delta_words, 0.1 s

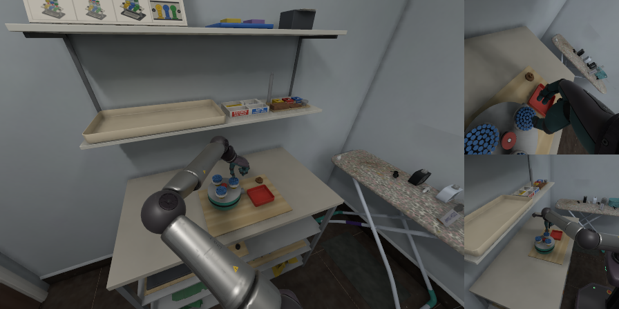R 31 569 648, -4 100 -2, 88 5 47, 34, tips 15 22 124, 24 71 125, 6 71 125, -10 40 66, -22 39 59. Base. Camera 740, 0 57 82, 100 0 0

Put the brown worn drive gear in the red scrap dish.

R right 52 down 13 away 45 tipaway 1 ccw 5 tipright 1 close 11t502512497i499494498m500494498r500500500l501500500 B500500500
